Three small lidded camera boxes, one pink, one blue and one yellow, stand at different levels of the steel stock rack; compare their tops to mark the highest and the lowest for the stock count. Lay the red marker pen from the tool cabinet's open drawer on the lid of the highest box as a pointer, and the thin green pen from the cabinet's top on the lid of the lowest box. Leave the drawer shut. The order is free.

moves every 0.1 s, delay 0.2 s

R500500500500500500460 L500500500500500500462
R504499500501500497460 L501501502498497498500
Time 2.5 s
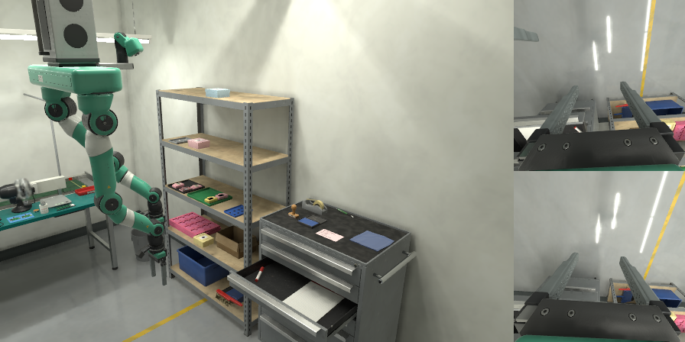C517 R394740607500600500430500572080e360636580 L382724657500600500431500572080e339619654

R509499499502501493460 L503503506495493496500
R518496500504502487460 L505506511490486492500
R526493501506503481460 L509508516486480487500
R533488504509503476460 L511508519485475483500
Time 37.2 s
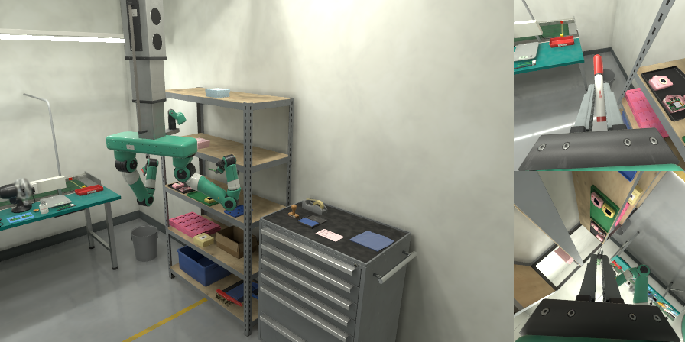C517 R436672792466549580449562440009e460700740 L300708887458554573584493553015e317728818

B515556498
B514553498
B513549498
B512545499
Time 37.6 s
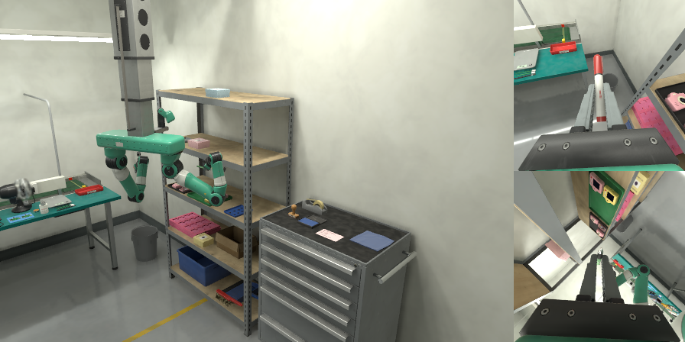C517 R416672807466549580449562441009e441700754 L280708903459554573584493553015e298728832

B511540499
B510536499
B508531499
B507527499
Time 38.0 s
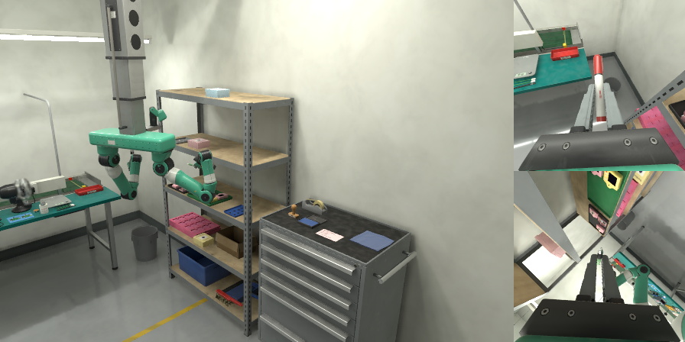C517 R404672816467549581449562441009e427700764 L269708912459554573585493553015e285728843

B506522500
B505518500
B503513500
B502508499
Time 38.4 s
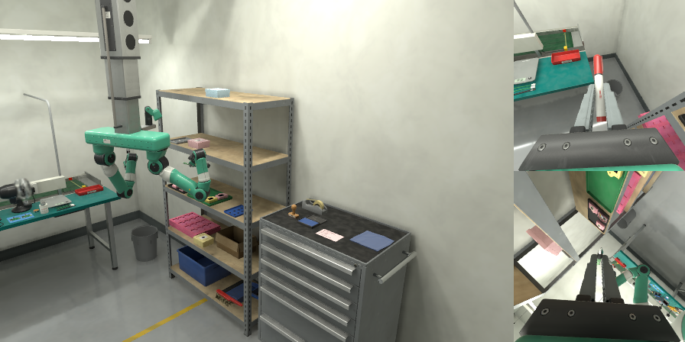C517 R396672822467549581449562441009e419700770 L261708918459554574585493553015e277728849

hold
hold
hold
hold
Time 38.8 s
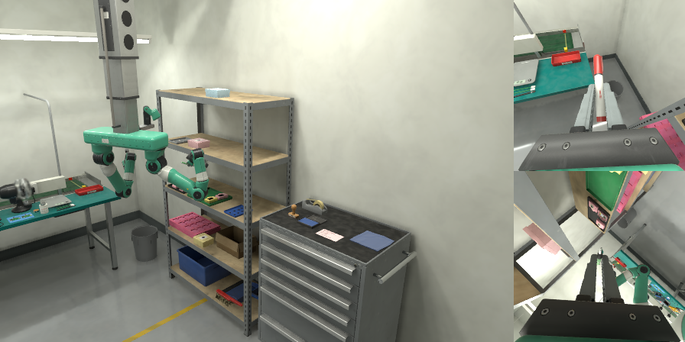C517 R395672823467549581449562441009e417700771 L260708919459554574585493553015e275728850

hold
hold
R500502500 L500502500
R500508500e500508500 L500508500e500508500
R500517500e500517500 L500517500e500517500
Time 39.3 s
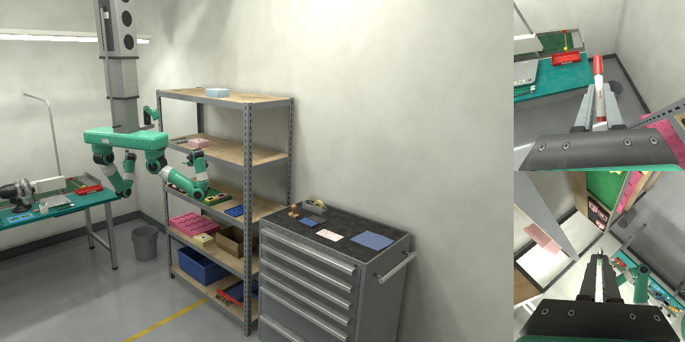C517 R395672822467549581449562441009e417700771 L260708919459554574585493553015e275728850

R500526500e499526500 L500526500e500526499
R500534500e497534500 L500534500e498531495
R500534500e497534500 L500534500e498532496
R500534500e498534500 L500534500e498532496
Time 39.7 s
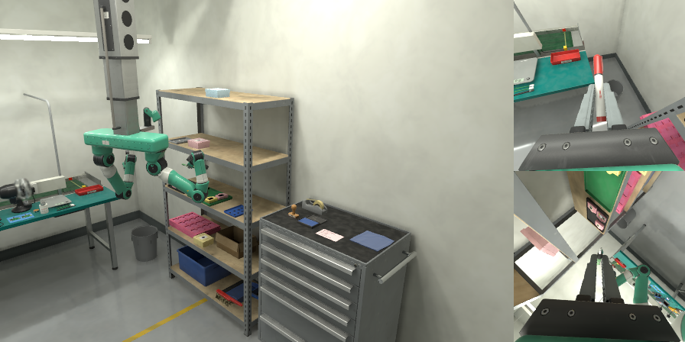C517 R395677822467549581449562441009e417706771 L260714919459554574585493553015e275734849

R500531500e500530500 L500531500e500530499
R500530500e500530500 L500531500e500530499
R500529500e501529500 L500529500e500529501
R500530500e500529500 L500530500e500530500
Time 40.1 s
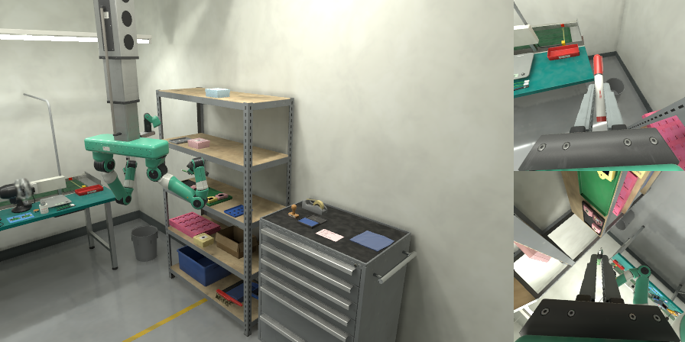C517 R395687822467549581449562441009e416717771 L260724919459554574585493553015e275744848

R500529500e501529500 L500529500e501529501
R500528500e501528500 L500528500e501529502
R500524500e504524499 L500524500e503527506
R500517500e504517499 L500517500e503520507
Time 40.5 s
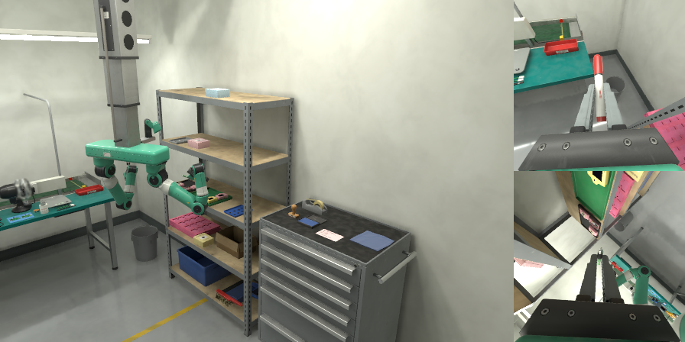C517 R395697822467549581449562441009e416726771 L260734919459554574585493553015e275753848

hold
hold
hold
hold
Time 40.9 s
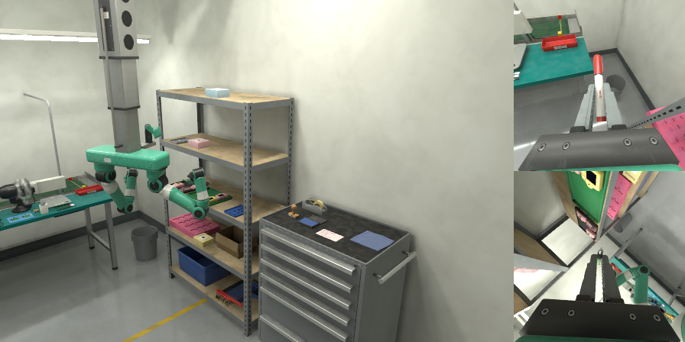C517 R395701822467549581449562441009e417730771 L260738919459554574585492553015e275758850

R503506511502502503500
R507513522504504506500
R509524535506505511500
R508533542507506516500
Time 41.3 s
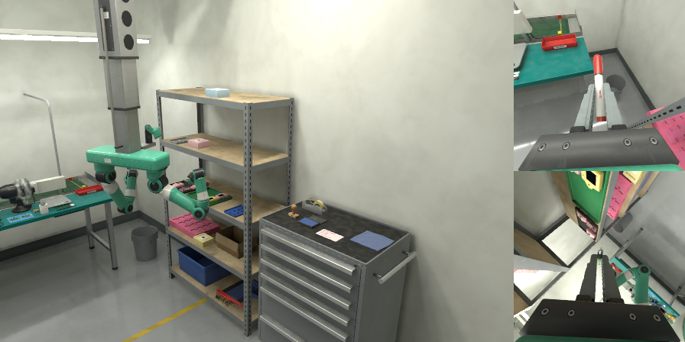C517 R396703826466546582445562443009e416732773 L260738919459554574585493553015e275758850

R505542542506506520500
R501549538504505522500
R496556533502503523500
R492562530501502524500
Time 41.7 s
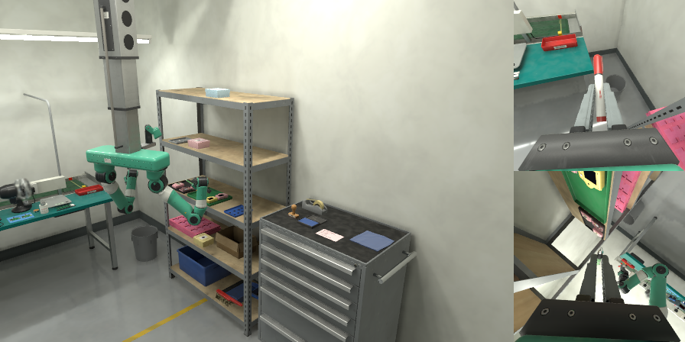C517 R397715838462533587431553450009e402748782 L260738919459554574585493553015e275758850

R487568528499502524500
R484573528497503524500
R481576528493504522500
R481578529490506519500
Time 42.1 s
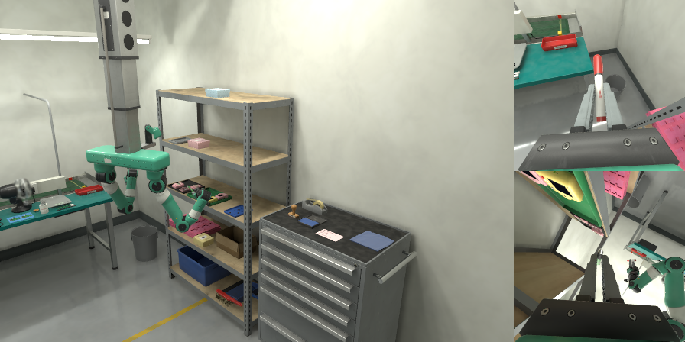C517 R394735847457522588419533452009e381761785 L260738919459554574585493553015e275758850

R482580529487508515500
R484581529484510512500
R487583528481511509500
R491584527478512506500
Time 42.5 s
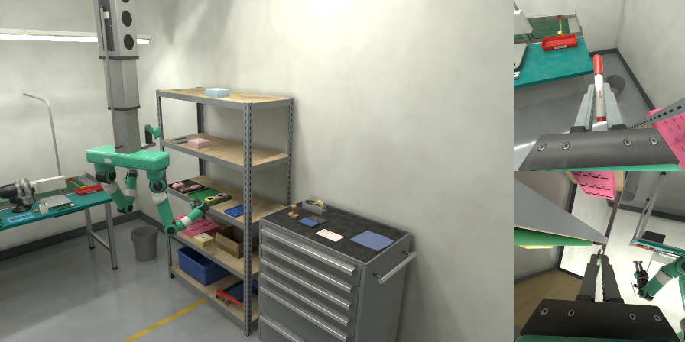C517 R389756856459523588412515455009e364765785 L260738919459554574585493553015e275758850

R497585527477514503500
R503585527477515500500
R509585528478517497500
R514583529479518495500
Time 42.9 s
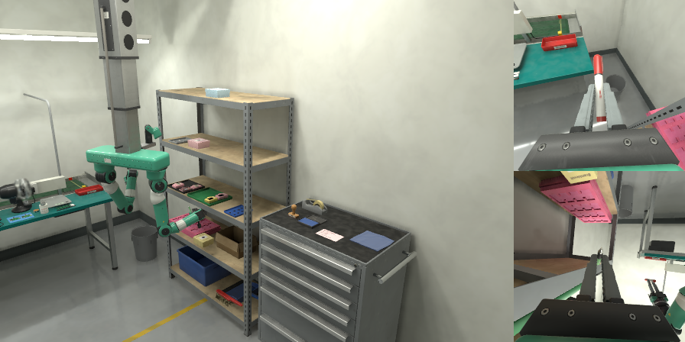C517 R388784865469543585406499467009e356766783 L260738919459554574585493553015e275758850

R519578531482520494500
R522572534486521494500
R523565536490521495500
R521558536493521496500
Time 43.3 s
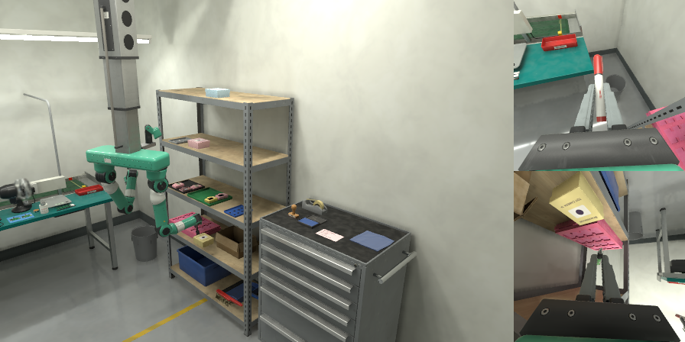C517 R392805874485558580401498483009e356766784 L260738919459554574585493553015e275758850

R519549534497521497500
R516541531499520498500
R513532525501518499500
R510524519501514500500
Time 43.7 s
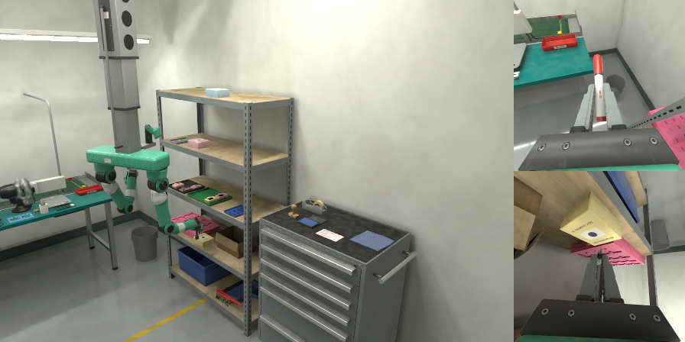C517 R399824886506562578400501507009e360765790 L260738919459554574585493553015e275758850

R507515512501510501500
R505509507501506501500
hold
hold
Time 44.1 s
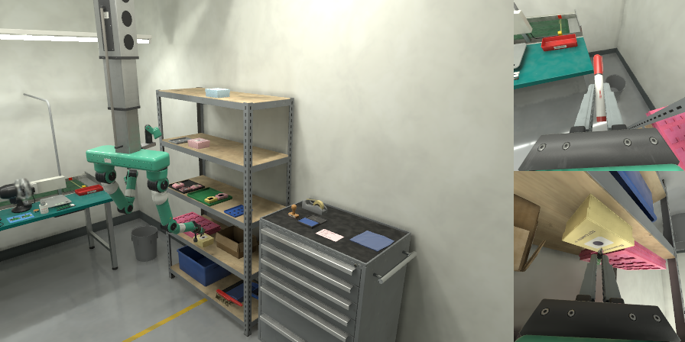C517 R401828889514562577402500517009e362764795 L260738919459554574585493553015e275758850

hold
hold
R500505499
R501511497500501500500
R501515495
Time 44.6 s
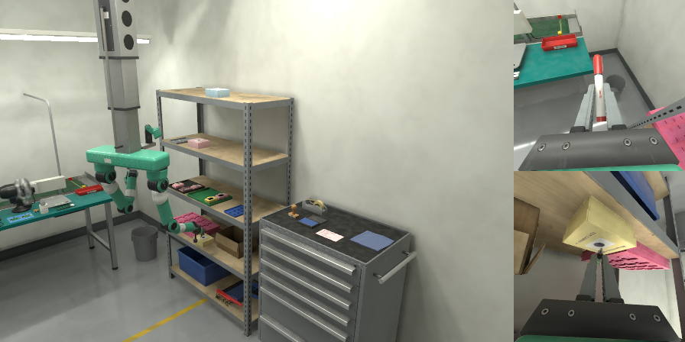C517 R401829890514561578402500518009e362764796 L260738919459554574585493553015e275758850

R502515494
R501513495
R501511497
R500508499
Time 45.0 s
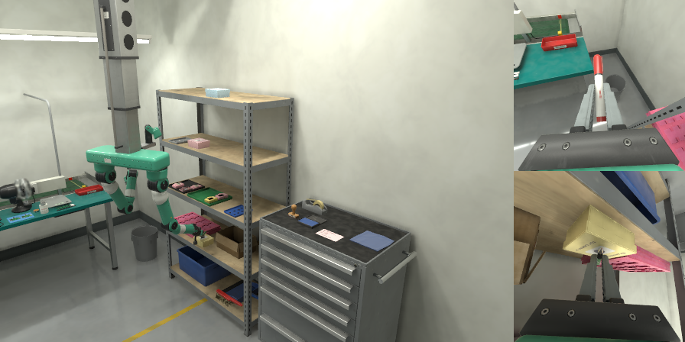C517 R401833888515561578402500519009e363764797 L260738919459554574585493553015e275758850

R500506500
hold
hold
hold
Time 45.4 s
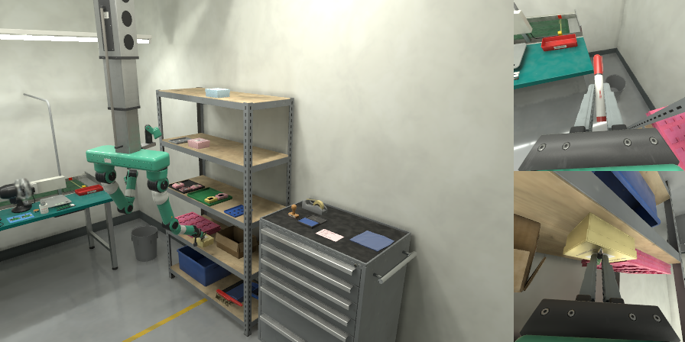C517 R402835888515561578402500519009e364763798 L260738919459554574585493553015e275758850

hold
R500501500
R500500500500500500520
hold
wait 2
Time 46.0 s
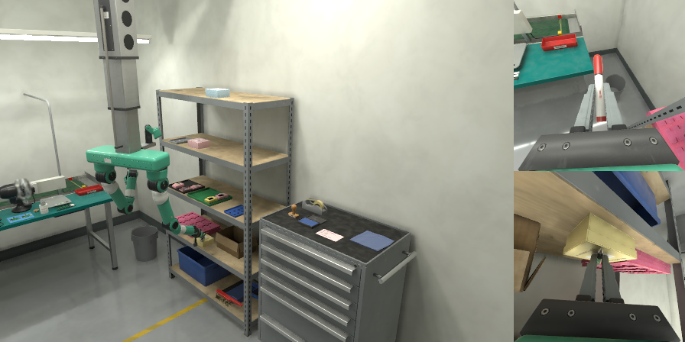C517 R402835888515561578402500519017e364764798 L260738919459554574585493553015e275758850

R500499500
hold
hold
R500495500
